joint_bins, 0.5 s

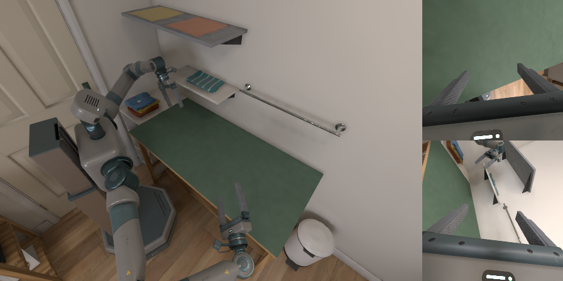R joints 108 105 -103 93 -3 76 -146, 432 -527 270, 43 90 4, 44 -24 86, 121. L joints 103 49 -68 117 -66 89 -89, 506 152 268, 12 -41 -90, 25 -87 43, 123. Torso joints 536. Base. Camera 159 -801 995, 38 57 -73, 84 -54 2

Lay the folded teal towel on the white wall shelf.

128 128 128 129 128 127 128 255 132 101 110 139 118 136 159 254 129 128 128 128
